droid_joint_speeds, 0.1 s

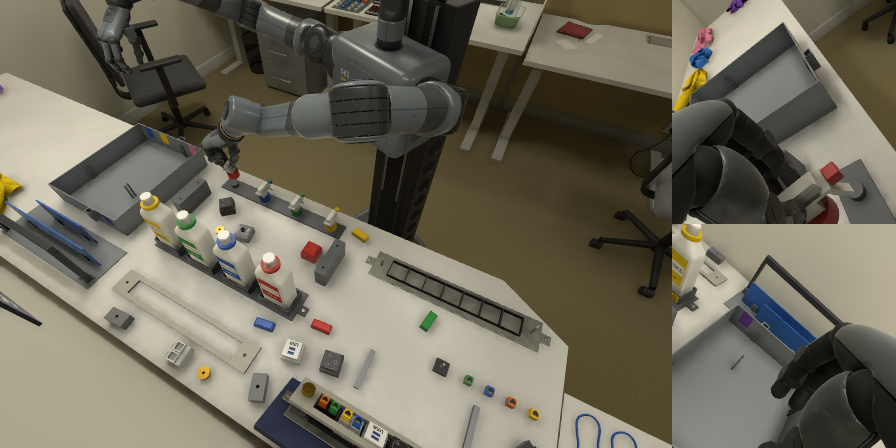R joints 35 89 -4 80 104 -86 -24, 549 -524 321, -1 0 -100, 88 48 -1, 37, tips 16 20 124, 26 73 125, 6 74 125, -13 40 67. L joints 113 34 -104 112 71 -30 58, 472 -176 151, 0 -1 -100, -50 86 -1, 10, tips 17 -33 124, 25 -59 125, 6 -59 125, -13 -41 61. Torso joints 576. Base. Camera 668 582 794, -37 -48 -79, -79 62 0

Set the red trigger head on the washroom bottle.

[-0.01, 0.01, 0.01, 0.00, 0.01, 0.00, -0.01, 0.61, 0.000, 0.000, 0.000, 0.000, 0.000, 0.000, 0.000, 0.000, 0.000, 0.000, 0.000, 0.000, 0.18, 0.65, -0.02, 0.45, 0.09, -0.29, 0.21, 1.00, 0.004, -0.011, -0.005, 0.000, 0.011, -0.004, 0.000, 0.015, -0.009, 0.000, 0.000, 0.000, 0.000, 0.000, 0.000, 0.00]
